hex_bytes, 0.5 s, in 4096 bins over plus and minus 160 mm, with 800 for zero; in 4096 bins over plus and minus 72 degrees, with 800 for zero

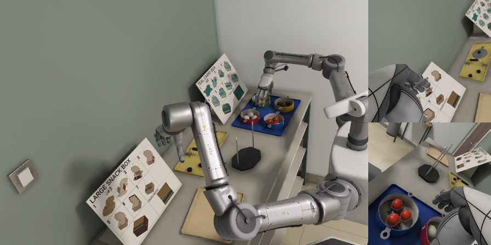R 320 1071 1684, 0 100 0, -58 0 -81, 104, tips 7 -25 126, 25 126 126, 7 126 127, -11 126 124. L -148 744 922, 0 100 0, 52 0 -85, 104, tips 9 10 133, 25 -112 135, 6 -113 135, -11 -113 131. Base. Camera 1995, -9 56 82, 99 15 0

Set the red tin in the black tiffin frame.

6659BD8C88007FEA320007FC7D27F07FF7DD8127FF7D481F8017DC81C800800800800800800000800800800800800800800800800800800800800800800
